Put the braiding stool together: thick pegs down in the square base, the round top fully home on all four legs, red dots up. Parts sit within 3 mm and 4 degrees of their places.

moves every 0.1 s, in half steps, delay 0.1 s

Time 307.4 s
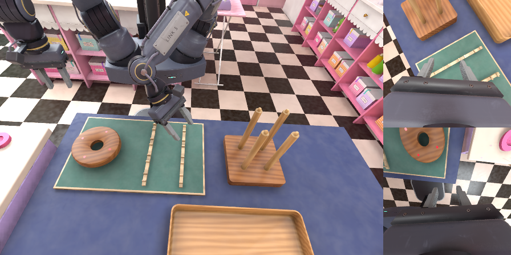C552 R400604370501600500401500483046e390502435 L498623342549584477441512420065e517527397

L375510504520526526509e475532477
L373510503520526526500e471538474
L375510504520528526500e467544473
L375510504520528526500e464550472
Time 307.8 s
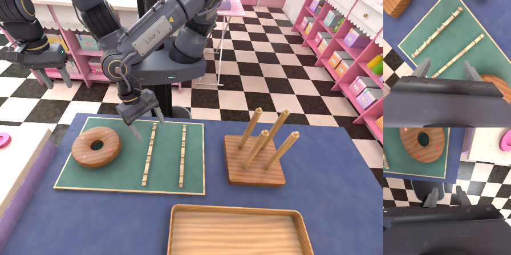C552 R400604370501600500401500483046e390502435 L470625343529594483425511435082e511534393

L377512504520528526500
L393518506519524523500
L414524505516520520500
L441530504511514515500
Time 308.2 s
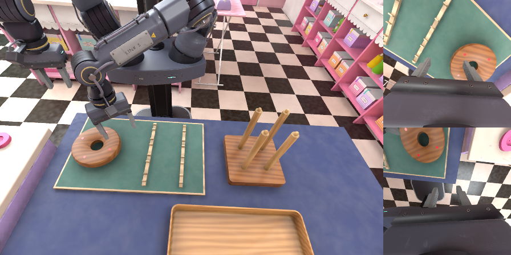C552 R399604370501600500401500483046e390502435 L445628343509599494412505453082e502545387

L462534503505510512500
L483528504502506507500
L495518503
L500510500501500502500
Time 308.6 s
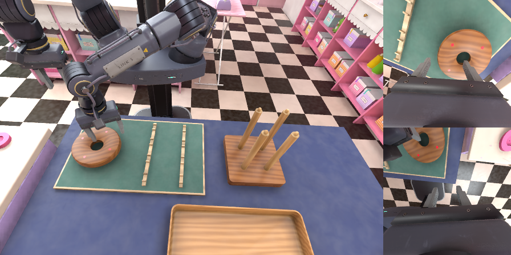C552 R399604370501600500401500483046e390502435 L435634344501600499408501461082e498552385

L502504500
hold
hold
L501498502
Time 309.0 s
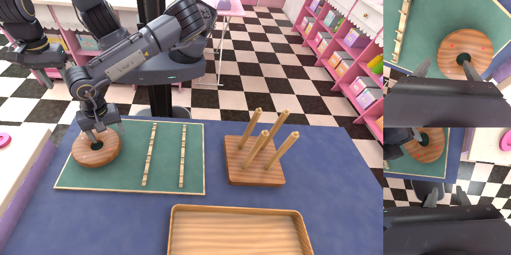C552 R399604370501600500401501483046e390502435 L435636344500600500408500461082e498553385

hold
L501500502
L501512502
L503526503
L503536503
L501540502498500500500e500524494
